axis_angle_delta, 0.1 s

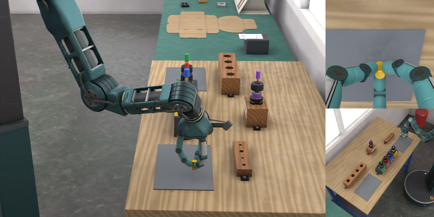R 326 -344 46, -1 -1 -100, -93 -38 1, 7, tips 0 -12 151, 11 6 151, -10 6 151. Base. Camera -518 -1400 849, 52 74 -42, 82 -57 -1

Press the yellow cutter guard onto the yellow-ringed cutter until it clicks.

position: 1.9 2.9 2.7; rotation: 0.80 0.56 0.21 0.1; gripper: 3.5; thumb: 0.0 2.9 -2.1; index: -3.7 -2.1 -3.6; middle: 3.7 -2.1 -3.6
base: 0.0 0.0 0.0
